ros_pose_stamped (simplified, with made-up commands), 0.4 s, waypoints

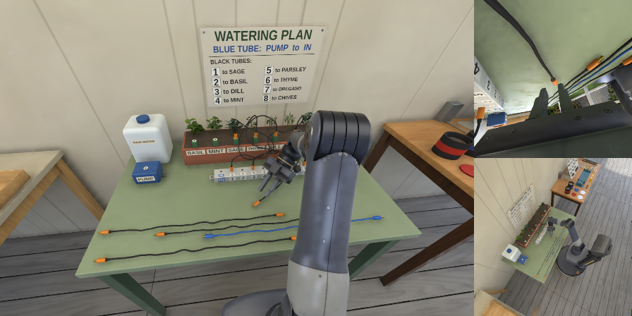R 465 -4 46, -40 59 -70, -83 -56 0, 22. Base. Head -6 41. Camera 25 145 609, 75 -7 -66, -10 -100 0
pose: {position: {x: 0.4652, y: -0.0036, z: 0.0458}, orientation: {x: -0.814, y: 0.434, z: 0.340, w: 0.181}}
gripper: {position: 0.0225}
base: {forward: 0.0000, left: 0.0000, turn_left: 0.000}
head: {pan: -0.099, tilt: 0.720}

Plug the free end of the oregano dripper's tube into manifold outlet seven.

pose: {position: {x: 0.4457, y: 0.0199, z: 0.0250}, orientation: {x: -0.815, y: 0.432, z: 0.341, w: 0.180}}
base: {forward: 0.0001, left: 0.0000, turn_left: 0.000}
